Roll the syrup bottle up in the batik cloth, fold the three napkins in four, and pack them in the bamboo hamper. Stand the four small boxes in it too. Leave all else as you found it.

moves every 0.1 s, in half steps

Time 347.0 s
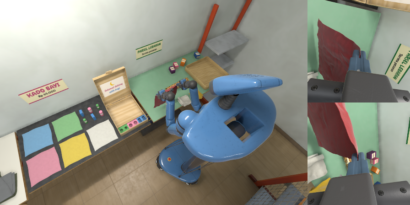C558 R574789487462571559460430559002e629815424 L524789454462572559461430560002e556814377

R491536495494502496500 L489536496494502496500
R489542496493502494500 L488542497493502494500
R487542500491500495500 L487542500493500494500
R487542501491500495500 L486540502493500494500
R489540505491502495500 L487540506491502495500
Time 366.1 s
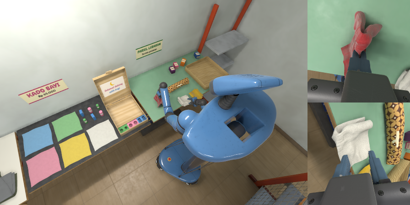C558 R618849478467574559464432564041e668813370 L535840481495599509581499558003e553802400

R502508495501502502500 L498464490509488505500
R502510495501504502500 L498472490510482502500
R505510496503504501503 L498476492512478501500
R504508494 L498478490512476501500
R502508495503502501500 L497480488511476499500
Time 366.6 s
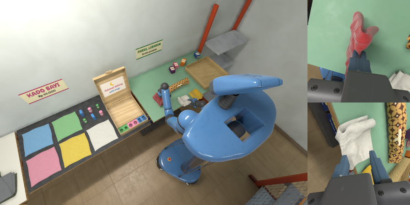C558 R618852477468573561466431564044e669811368 L535833478490598518569494572003e554805395

R503508496501504502500 L497480488513476499500
R503508496501504502503 L496482486513476500500
R503508496 L494484487513476500500
R503510496503502501500 L494484487511476499500
R503510496503504501500 L494486487511476499500
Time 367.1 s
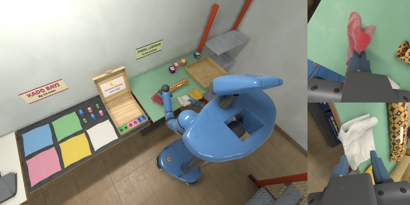C558 R619855476469571563469430564047e671810367 L533828475486595526551484585003e555808390

R501508497 L496488486513476500500
R502508499503500501500 L495488485513476500500
R502508499504500503504 L493486486513476499500
R501508497 L494488487513476499500
R501508497503500501505 L494490487512476501500
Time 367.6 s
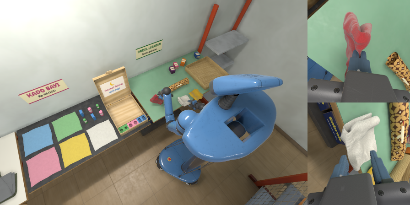C558 R619857476469569565470428563050e672810365 L532825471479592534530473591003e556812384

R502510499504500500500 L494490487513478499500
R502510499 L495490489514478496500
R501510497504500503500 L495492489514478493500
R501510497 L495490489514480493500
R502510499503500501500 L494490487514480493500
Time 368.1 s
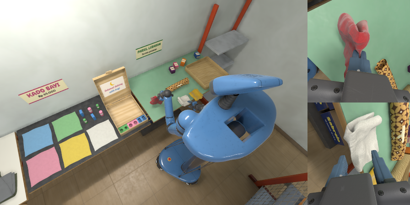C558 R620860475468567567471426560052e672809364 L530823468476588541510460591003e557814378

R500510500503500501503 L494490487517478494500
R500508500504500503500 L496492486517478494500
R502508499504500503504 L496492486514478493500
R502510499503500501500 L494492487514478493500
R501510497503500501500 L493492490514480493500
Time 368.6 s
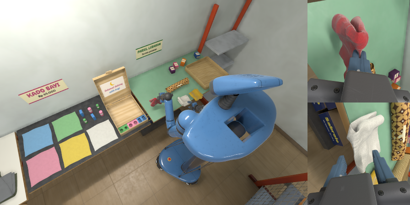C558 R620862475467564569472423558056e672809363 L529820464472583548488447584003e558816372

R500510500504500500500 L495492489516480492500
R500510500504500500503 L494494487516478492500
R500510500503500501500 L494494487515478495500
R502510499504500503500 L494494487515480495500
R502510499 L495494489514480493500
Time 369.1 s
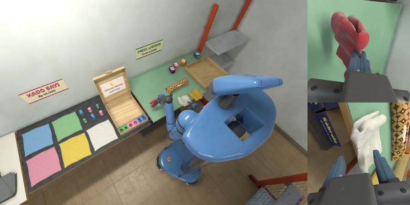C558 R620865475466562571473421556059e672808363 L527819461467578554471438573003e559818365

R500510500503500501500 L495496489513482494500
R498508501 L497498493511486495500
L497500495507490497500
R500500500 L498498496
hold
